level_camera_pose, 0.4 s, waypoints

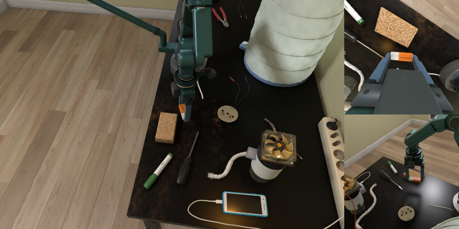R 37 702 521, 0 100 0, -23 0 97, 61. Camera 1519, -1 81 58, 100 1 0
R509675380500600500477500597061

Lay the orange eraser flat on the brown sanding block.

R501675376499600500416500554051
